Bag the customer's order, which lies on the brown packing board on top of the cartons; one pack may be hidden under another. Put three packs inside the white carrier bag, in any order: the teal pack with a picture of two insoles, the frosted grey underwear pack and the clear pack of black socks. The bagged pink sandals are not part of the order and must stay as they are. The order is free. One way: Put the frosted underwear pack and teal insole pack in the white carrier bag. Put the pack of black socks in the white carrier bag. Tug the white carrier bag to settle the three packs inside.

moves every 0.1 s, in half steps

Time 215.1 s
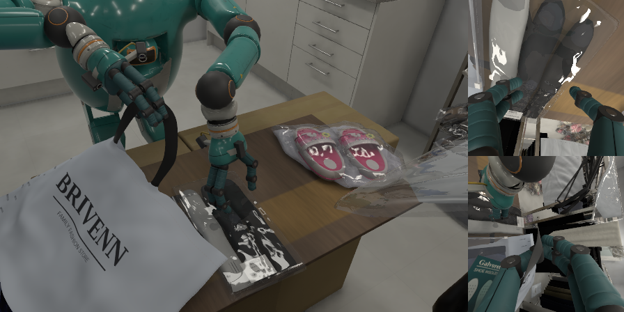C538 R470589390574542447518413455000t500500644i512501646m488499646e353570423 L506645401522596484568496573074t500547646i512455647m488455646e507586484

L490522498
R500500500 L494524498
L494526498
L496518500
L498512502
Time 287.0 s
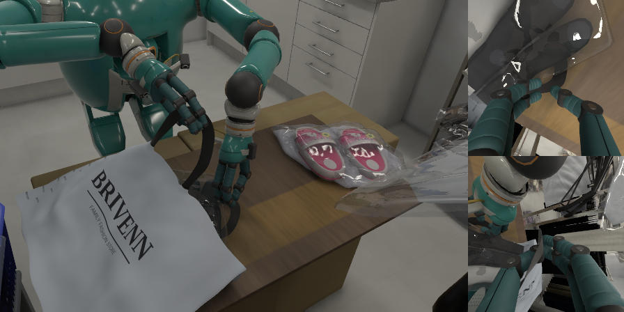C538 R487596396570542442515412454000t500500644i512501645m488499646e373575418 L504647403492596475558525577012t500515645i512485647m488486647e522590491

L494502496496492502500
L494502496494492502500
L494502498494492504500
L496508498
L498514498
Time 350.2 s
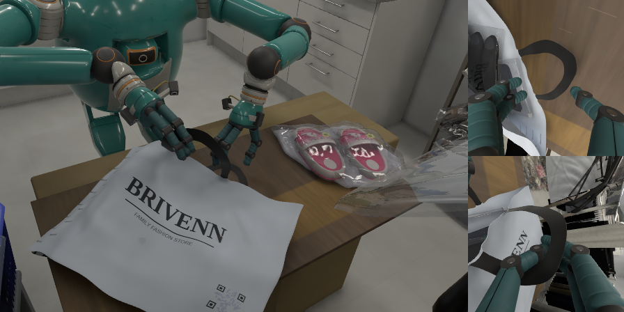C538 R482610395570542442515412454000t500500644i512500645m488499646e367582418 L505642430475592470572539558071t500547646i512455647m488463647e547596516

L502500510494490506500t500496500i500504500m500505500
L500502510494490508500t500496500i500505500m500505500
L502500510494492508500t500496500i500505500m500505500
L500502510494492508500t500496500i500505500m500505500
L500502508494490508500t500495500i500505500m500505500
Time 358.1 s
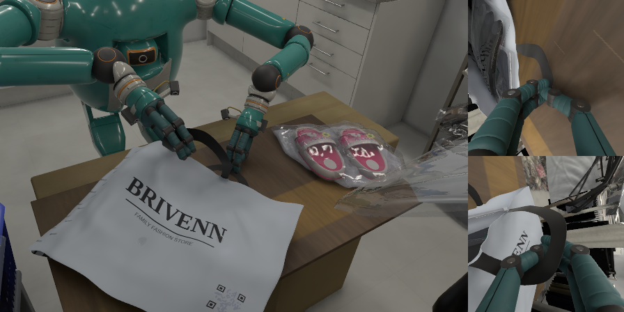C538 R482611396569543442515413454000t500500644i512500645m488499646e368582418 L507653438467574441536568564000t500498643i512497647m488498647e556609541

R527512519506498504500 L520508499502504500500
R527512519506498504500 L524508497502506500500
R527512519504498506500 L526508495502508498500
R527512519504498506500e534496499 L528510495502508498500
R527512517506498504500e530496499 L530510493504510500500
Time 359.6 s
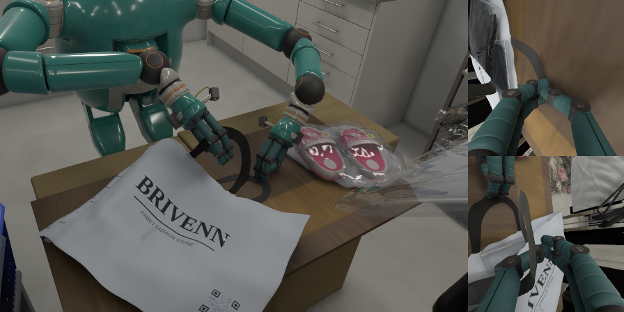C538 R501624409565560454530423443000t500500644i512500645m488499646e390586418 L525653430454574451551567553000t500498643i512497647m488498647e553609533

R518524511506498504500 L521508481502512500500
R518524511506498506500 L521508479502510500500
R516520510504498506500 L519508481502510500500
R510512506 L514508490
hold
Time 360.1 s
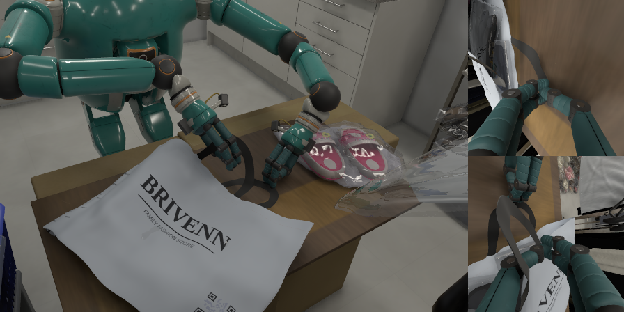C538 R505629412564564457533427440000t500500644i512500645m488499646e396587419 L529653425449573455555568548000t500498643i512497647m488498647e550609526

hold
hold
hold
hold
hold
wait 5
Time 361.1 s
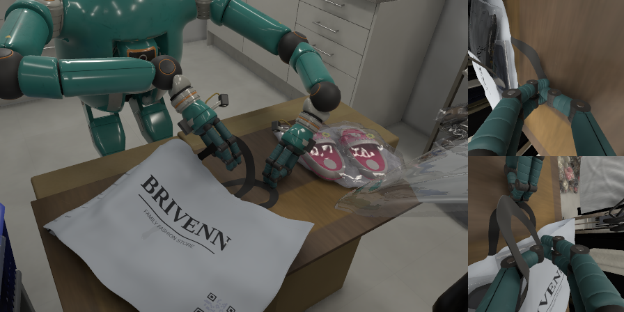C538 R505629412564564457533427441000t500500644i512500645m488499646e396587419 L529653425449573455555568548000t500498643i512497647m488498647e550609525

hold
hold
hold
hold
hold
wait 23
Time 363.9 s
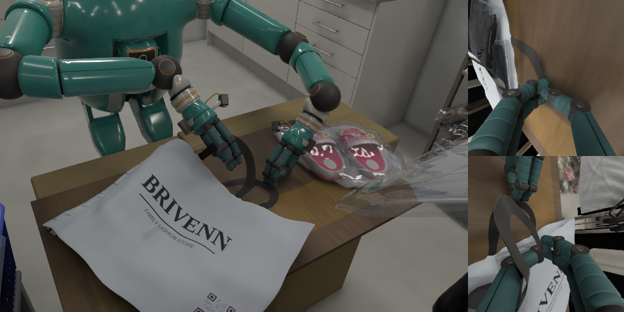C538 R505629412564564457533427441000t500500644i512500645m488499646e396587419 L529653425449573455555568548000t500498643i512497647m488498647e550609525

hold
hold
hold
hold
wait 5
R502500500504500504500t500519487i500485491m500484490
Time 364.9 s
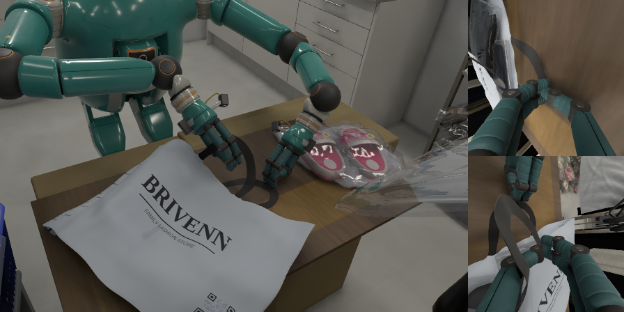C538 R505629412563564457534427440000t500500644i512500645m488499646e396587419 L529653425449573455555568548000t500498643i512497647m488498647e550609525

R502496498506500506500t500498498i500505499m500505499
R502494498506500506500t500472503i500531503m500529503
R502494498504502508500t500458503i500545502m500543502
R504496498504502508500t500455503
R504496498506500508500i500526499m500526499
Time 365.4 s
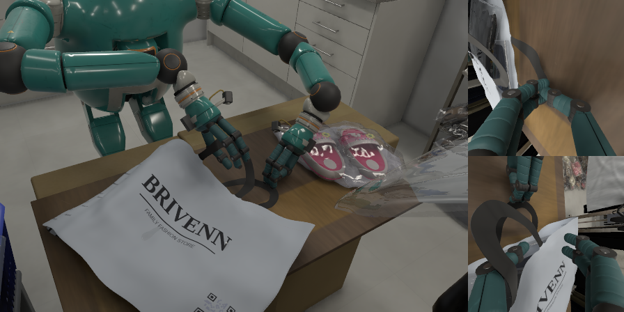C538 R505628411559571460538433436063t500459647i512541648m488537648e398585419 L529653425449573455555568548000t500498643i512497647m488498647e550609525

R502496498506500508500t500487498m500515498
R502494498504502508500i500505499
R502496498504502508500m500504499
R502496498506500508500t500499500
R502494496506500508500
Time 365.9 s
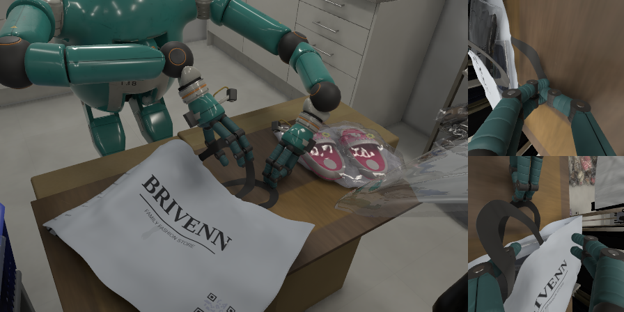C538 R505627411553577464542439433080t500451645i512548647m488548647e401582420 L529653425449573455555568548000t500498643i512497647m488499647e550609525

R502494498506500508500
R502496498506500508500
R504496498504502508500
R504496498504502508500
R502496498504500508500
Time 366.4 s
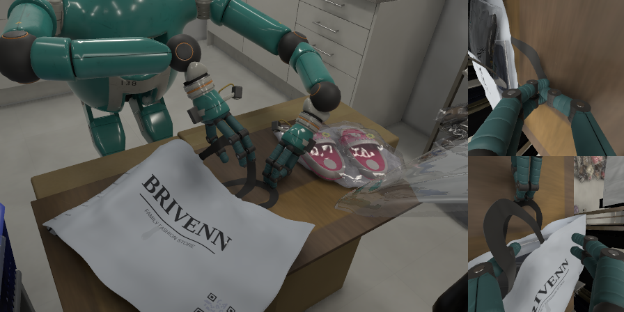C538 R506625411547582467546446430080t500451645i512548647m488548647e404579421 L529653425449573455555568548000t500498643i512497647m488498647e550609525

R502496496506500508500
R502496496506502508500
R502496498504502508500
R502494500504500508500
R494482502
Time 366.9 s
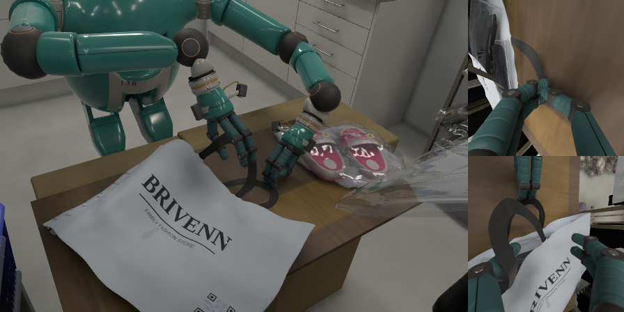C538 R506624410541586471549452427080t500451645i512548647m488548647e408577422 L529653425449573455555568548000t500498643i512497647m488499647e550609525

R488470506
R484464510
R484464510
R484464510
R484464510
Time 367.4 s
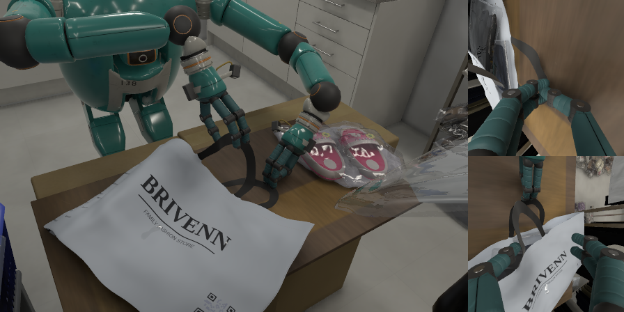C538 R501614413541586471548452427080t500451645i512548647m488548647e404572421 L529653425449573455555568548000t500498643i512497647m488499647e550609525

R482464511
R478464511500502500500
R468462511500504496500
R460462513500506494500
R446462512498510492500e444476494
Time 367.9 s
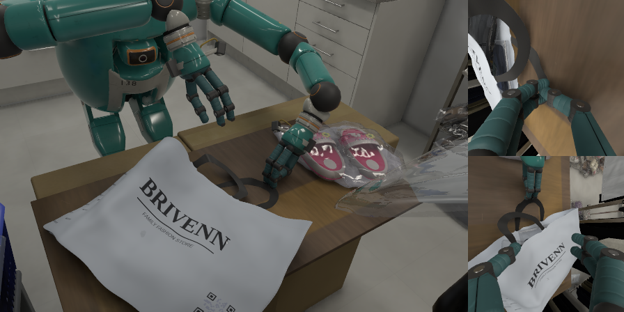C538 R493603417543585469544450425080t500451645i512548647m488548647e397567420 L529653425449573455555568548000t500498643i512497647m488499647e550609525

R436462512498514490500e434476494
R430462512498514488500e428480496
R430462512498514488500 Le504492498
R430460514498514488500
R428458514498514488500
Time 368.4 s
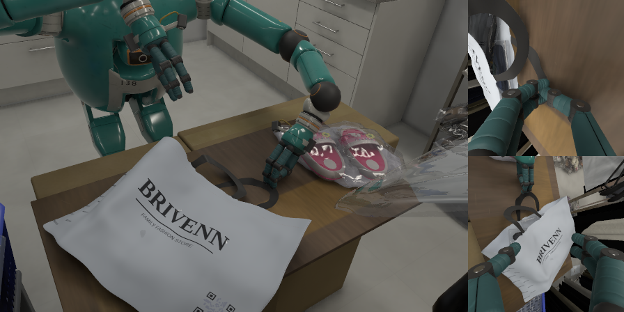C538 R474592420548578460527443422080t500451645i512548647m488548647e379561420 L529653425449574455555568548000t500498643i512497647m488499647e550607525

R428462514500514488500
R428462512500516488500
R430460512498516488500
R436462512498514490500
R460478507500508494500
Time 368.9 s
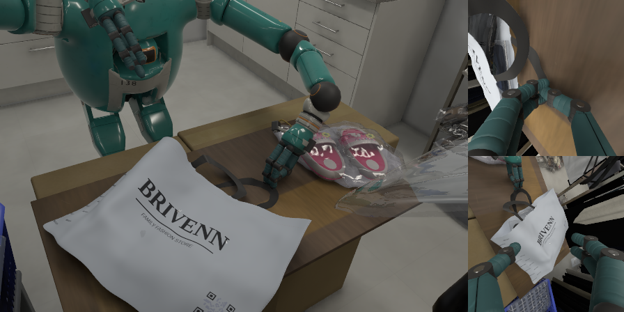C538 R457582424550572452511440421080t500451645i512548647m488548647e360557424 L529653425449573455555568548000t500498643i512497647m488498647e550607526

R486494502
hold
hold
hold
hold
R504500498
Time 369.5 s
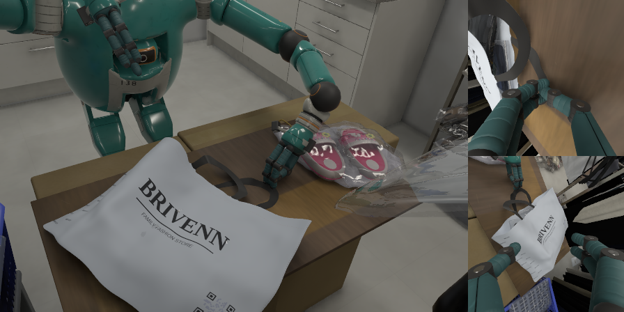C538 R455581424550572452510440421080t500451645i512548647m488548647e358557425 L529653425449573455555568548000t500498643i512497647m488498647e550607526

hold
hold
hold
hold
hold
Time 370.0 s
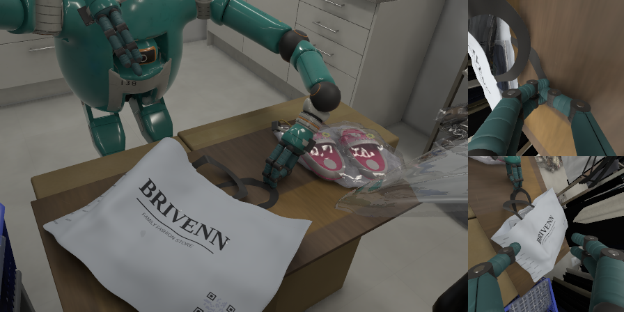C538 R455581424550572452510440421080t500451645i512548647m488548647e359557425 L529653425449573455555568548000t500498643i512497647m488498647e550607526

hold
hold
hold
hold
hold
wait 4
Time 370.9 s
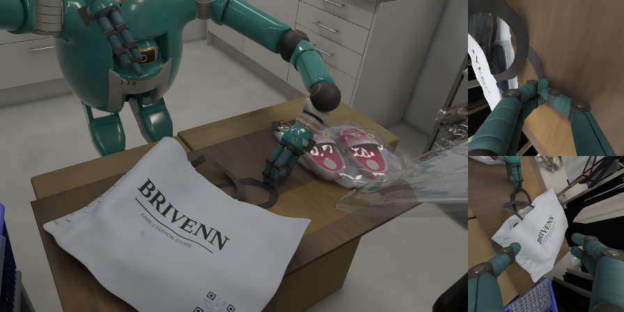C538 R455581424550572452510440421080t500451645i512548647m488548647e358557425 L529653425449573455555568548000t500498643i512497647m488498647e550607525

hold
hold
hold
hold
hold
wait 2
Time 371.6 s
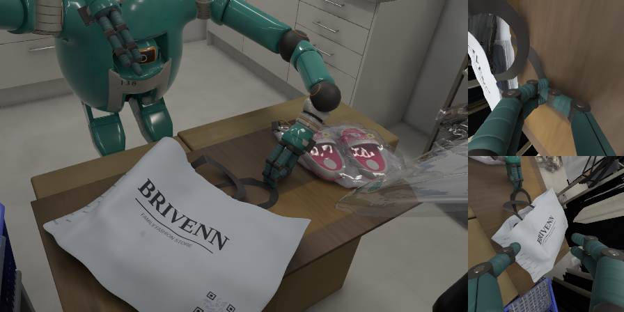C538 R455581424550572452510440421080t500451645i512548647m488548647e358557425 L529653425449573455555568548000t500498643i512497647m488498647e550607526

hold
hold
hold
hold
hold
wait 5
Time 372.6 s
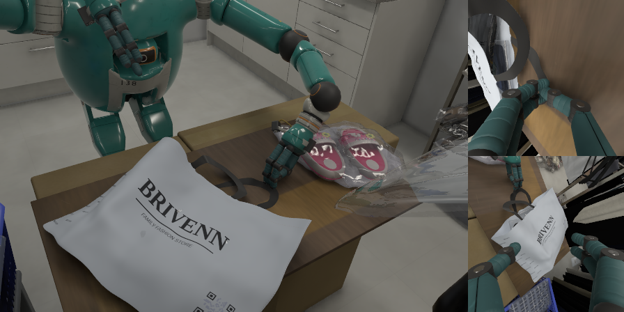C538 R455581424550572452510440421080t500451645i512548647m488548647e358557425 L529653425449573455555568548000t500498643i512497647m488498647e550607526

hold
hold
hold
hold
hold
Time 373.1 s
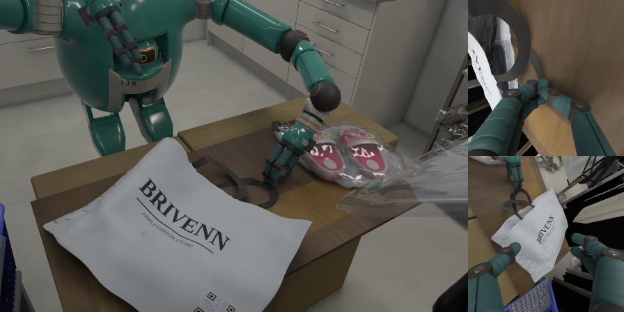C538 R455581424550572452510440421080t500451645i512548647m488548647e358557425 L529653425449573455555568548000t500498643i512497647m488498647e550607526

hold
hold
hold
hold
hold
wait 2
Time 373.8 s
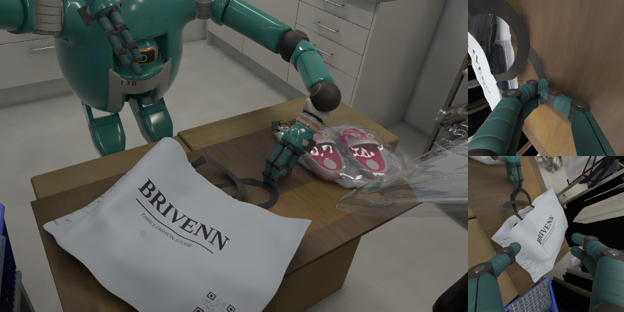C538 R455581424550572452510440421080t500451645i512548647m488548647e358557425 L529653425449573455555568548000t500498643i512497647m488498647e550607526

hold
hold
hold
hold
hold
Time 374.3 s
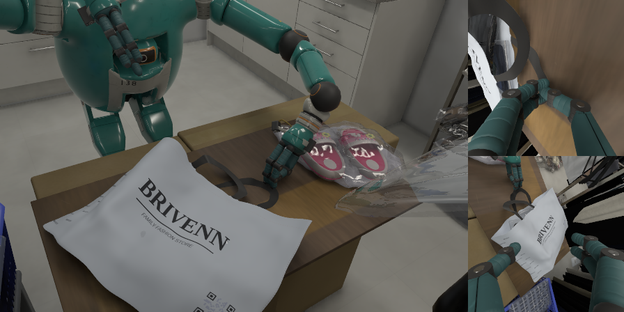C538 R455581424550572452510440421080t500451645i512548647m488548647e358557425 L529653425449573455555568548000t500498643i512497647m488498647e550607526

L506508498
L510508494
L514508490
L516508488
L518506485
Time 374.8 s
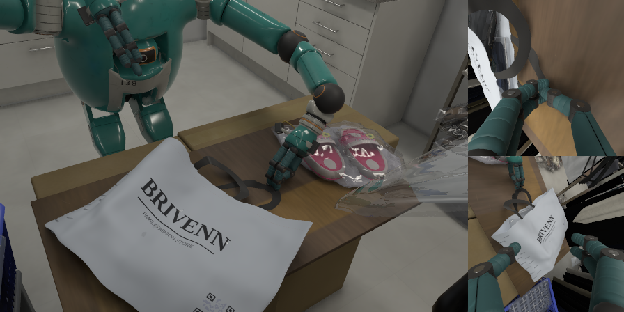C538 R455581424550572452510440421080t500451645i512548647m488548647e358557425 L531653423449573455555568548000t500498643i512497647m488498647e549607523

L520506483502498498500
L521506481
L519506481502498500500
L518506483502498500500
L516506484
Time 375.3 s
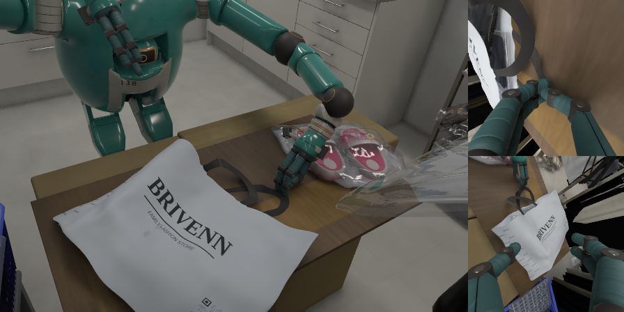C538 R455581424550572452510440421080t500451645i512548647m488548647e358557425 L536653418450574455555568549000t500498643i512497647m488499647e545606517

L514506484502498498500
L514506484
L516506484502498500500
L514506484
L508506490
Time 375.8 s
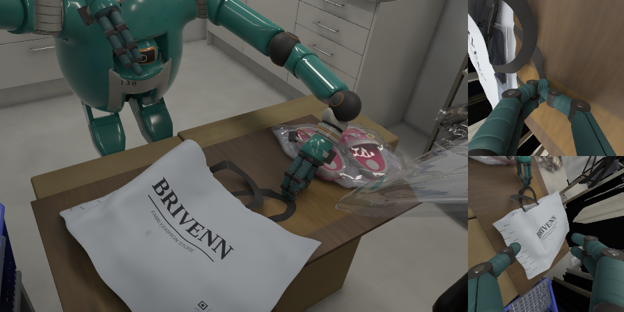C538 R455581424550572452510440421080t500451645i512548647m488548647e358557425 L539653414451574454554567550000t500498643i512497647m488499647e540604509

hold
hold
L502506500
hold
hold
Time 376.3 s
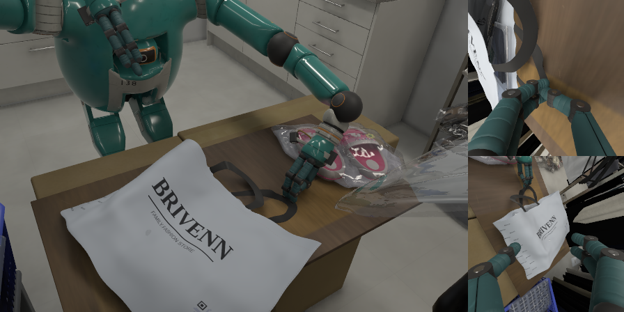C538 R455581424550572452510440421080t500451645i512548647m488548647e358557425 L539653413451574454554567550000t500498643i512497647m488499647e540603509

hold
hold
hold
hold
hold
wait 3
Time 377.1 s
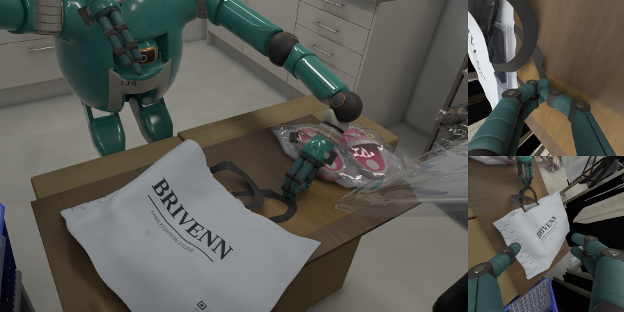C538 R455581424550572452510440421080t500451645i512548647m488548647e358557425 L539653413451574454554567550000t500498643i512497647m488499647e540603509

hold
hold
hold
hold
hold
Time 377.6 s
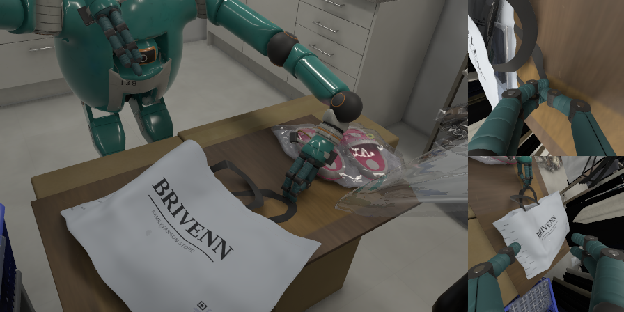C538 R455581424550572452510440421080t500451645i512548647m488548647e358557425 L539653413451574454554567550000t500498643i512497647m488499647e540603509

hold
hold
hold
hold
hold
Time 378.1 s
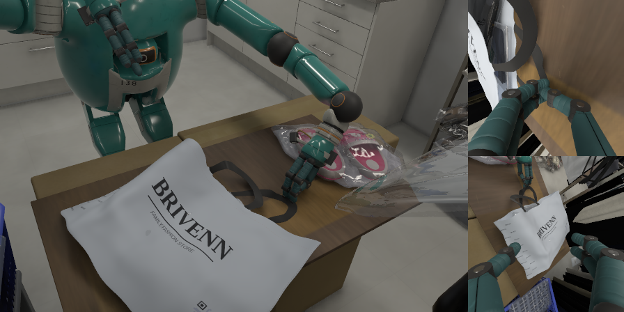C538 R455581424550572452510440421080t500451645i512548647m488548647e358557425 L539653413451574454554567550000t500498643i512497647m488499647e540603509

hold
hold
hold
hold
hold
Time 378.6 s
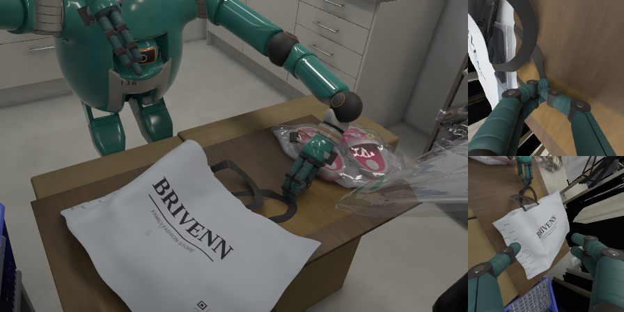C538 R455581424550572452510440421080t500451645i512548647m488548647e358557425 L539653413451574454554567550000t500498643i512497647m488499647e540603509

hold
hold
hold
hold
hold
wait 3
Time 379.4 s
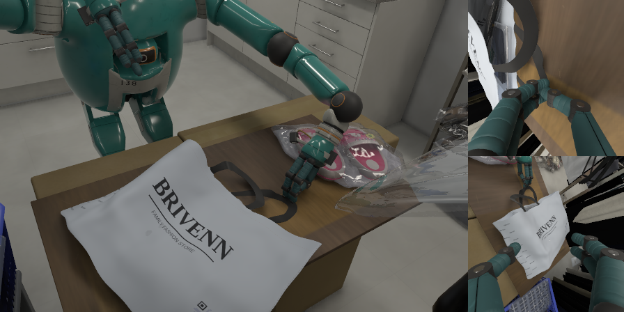C538 R455581424550572452510440421080t500451645i512548647m488548647e358557425 L539653413451574454554567550000t500498643i512497647m488499647e540603509

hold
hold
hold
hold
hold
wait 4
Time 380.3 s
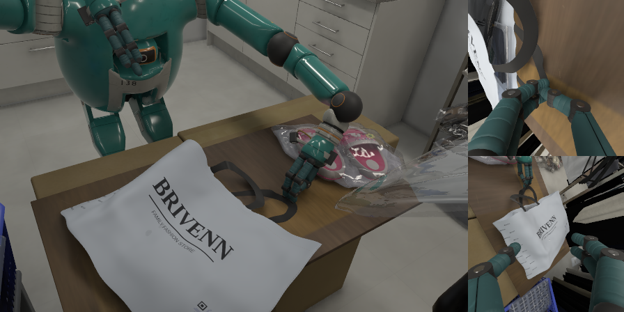C538 R455581424550572452510440421080t500451645i512548647m488548647e358557425 L539653413451574454554567550000t500498643i512497647m488499647e540603509

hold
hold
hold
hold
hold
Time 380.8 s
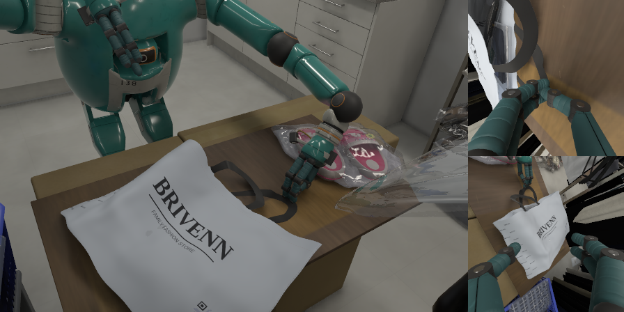C538 R455581424550572452510440421080t500451645i512548647m488548647e358557425 L539653413451574454554567550000t500498643i512497647m488499647e540603509

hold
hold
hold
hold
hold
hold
